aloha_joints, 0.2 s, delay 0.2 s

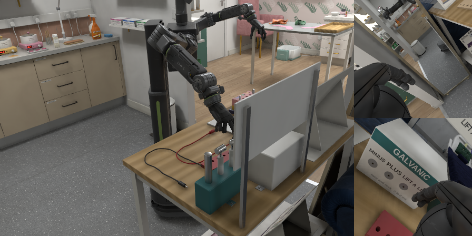R joints 44 121 -83 80 115 -25 10, 211 -771 960, 0 -1 -100, 62 -79 0, 81, tips 13 -8 104, 20 87 105, 5 87 105, -8 34 55, -18 33 50. L joints 100 65 -83 103 101 -68 -6, 521 248 1091, 0 0 -100, -72 70 0, 77, tips 13 5 105, 20 -84 106, 5 -84 106, -8 -34 55, -18 -33 50. Torso joints 700. Base. Camera 103 -1738 1495, -6 90 -43, 100 4 -6
[1.739, 1.143, -1.444, 1.790, 1.768, -1.181, -0.105, 0.95, 0.013, 0.005, 0.105, 0.020, -0.084, 0.106, 0.005, -0.084, 0.106, -0.008, -0.034, 0.055, -0.018, -0.033, 0.050, 0.759, 2.114, -1.454, 1.398, 2.000, -0.442, 0.166, 1.00, 0.013, -0.008, 0.104, 0.020, 0.087, 0.105, 0.005, 0.087, 0.105, -0.008, 0.034, 0.055, -0.018, 0.033, 0.050, 0.700, 0.000, 0.000, 0.000]

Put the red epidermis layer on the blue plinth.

[1.739, 1.143, -1.444, 1.790, 1.767, -1.181, -0.106, 0.95, 0.013, 0.006, 0.105, 0.020, -0.084, 0.106, 0.005, -0.084, 0.106, -0.008, -0.034, 0.055, -0.018, -0.033, 0.049, 1.047, 1.948, -1.745, 1.113, 2.172, -0.445, -0.141, 1.00, 0.013, -0.008, 0.104, 0.020, 0.087, 0.105, 0.005, 0.087, 0.106, -0.008, 0.034, 0.055, -0.018, 0.033, 0.050, 0.700, 0.000, 0.000, 0.000]
